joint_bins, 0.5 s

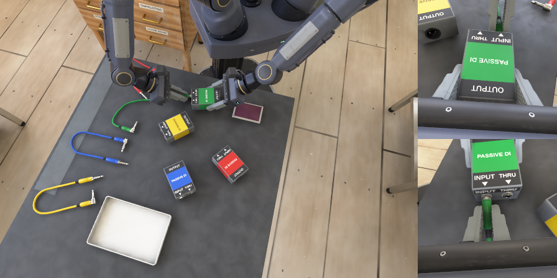R joints 66 30 2 107 25 64 26, 278 -389 21, 23 71 -67, 95 -31 0, 11. L joints -30 72 18 88 47 21 65, 322 -304 25, -24 -75 -62, -95 31 0, 65. Torso joints 499. Camera 725 -466 766, -33 13 -93, 35 94 1

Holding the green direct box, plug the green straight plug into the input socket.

127 127 128 129 128 127 129 72 128 128 128 128 128 127 129 181 128
